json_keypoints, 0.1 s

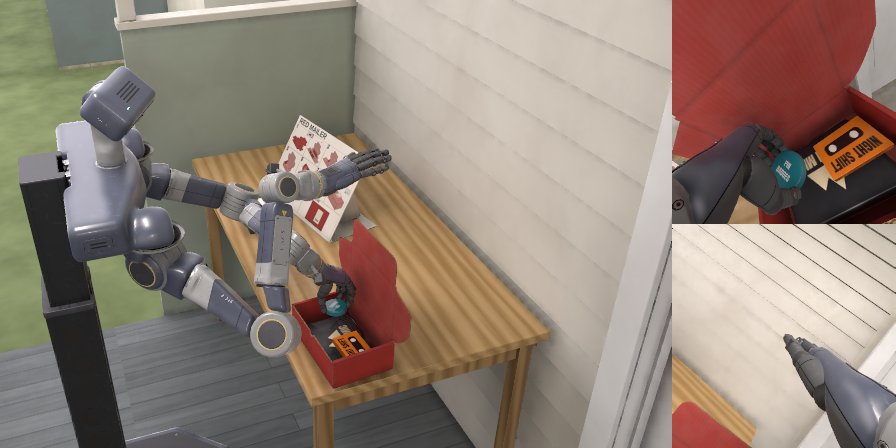R 556 -170 1262, 62 17 -76, 74 20 65, 30, tips 55 104 74, 27 144 97, 4 154 102, -18 145 98, -39 121 87. L 526 -109 892, 0 1 -100, -100 -10 0, 50, tips 15 -14 124, 21 -79 125, 4 -80 126, -13 -71 122, -27 -74 109. Base. Camera -15 -1538 2085, 30 80 -52, 94 -35 0
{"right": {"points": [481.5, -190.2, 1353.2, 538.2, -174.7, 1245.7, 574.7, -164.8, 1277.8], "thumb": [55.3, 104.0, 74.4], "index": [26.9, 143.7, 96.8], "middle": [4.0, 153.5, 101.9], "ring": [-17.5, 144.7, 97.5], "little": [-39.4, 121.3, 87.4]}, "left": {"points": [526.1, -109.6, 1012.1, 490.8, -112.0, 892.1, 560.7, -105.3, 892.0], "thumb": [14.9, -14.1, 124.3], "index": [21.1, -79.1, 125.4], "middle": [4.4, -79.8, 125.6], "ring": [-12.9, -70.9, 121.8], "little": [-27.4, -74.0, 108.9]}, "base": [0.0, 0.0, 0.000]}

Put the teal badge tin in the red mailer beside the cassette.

{"right": {"points": [482.3, -189.5, 1353.0, 538.9, -174.2, 1245.4, 575.4, -164.3, 1277.5], "thumb": [55.3, 104.3, 74.3], "index": [26.9, 143.3, 96.2], "middle": [4.4, 153.1, 101.6], "ring": [-17.3, 144.3, 97.2], "little": [-40.0, 123.4, 83.9]}, "left": {"points": [534.0, -108.6, 979.2, 506.7, -110.6, 859.1, 561.4, -105.4, 859.2], "thumb": [17.5, -48.1, 115.3], "index": [20.0, -59.2, 121.4], "middle": [5.4, -65.7, 122.5], "ring": [-12.7, -69.9, 121.6], "little": [-27.4, -73.9, 108.9]}}
